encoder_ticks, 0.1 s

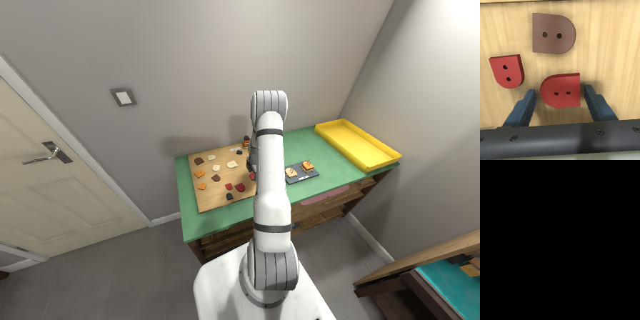R joints 25 47 106 0 27 66, 533 -222 821, 0 0 -100, -100 3 0, 67. Torso joints 544. Base. Head -25 45. Camera -2 116 1578, 64 -30 -71, -42 -91 0
2334,2588,3249,2051,2352,2801,67,544,0,0,2048,1765,2560

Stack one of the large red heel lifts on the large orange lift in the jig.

2334,2587,3249,2051,2353,2802,50,544,0,0,2048,1764,2560
